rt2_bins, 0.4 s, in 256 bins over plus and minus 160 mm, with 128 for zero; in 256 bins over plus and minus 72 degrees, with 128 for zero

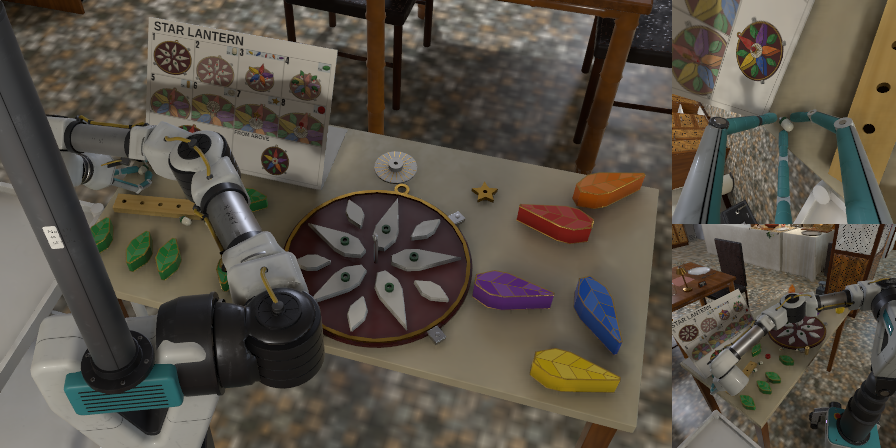R 733 114 16, 61 -38 -69, -59 36 -72, 24, tips 0 -19 199, 16 8 199, -16 8 199. Base. Camera -511 -263 1304, 63 -2 -78, -8 -100 -4

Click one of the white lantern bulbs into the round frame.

0 128 128 128 128 128 128 231 128 132 129 124 126 128 131 126 128 128 128 128
